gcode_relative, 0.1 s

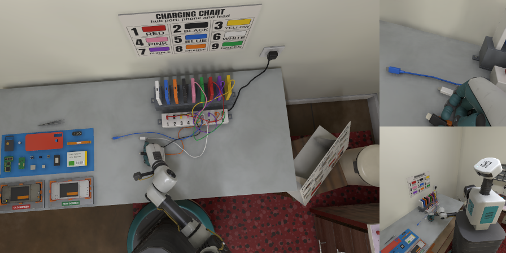R 420 -299 826, 35 30 -89, 74 -66 7, 2, tips 18 33 107, 19 57 106, 7 43 69, -10 41 62, -21 40 56. Base. Camera 206 -383 2091, 13 -11 -99, -69 -72 -1

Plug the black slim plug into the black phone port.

G91 G1 X0.0 Y0.0 Z0.0 A0.0 B0.0 C0.0 S0.0
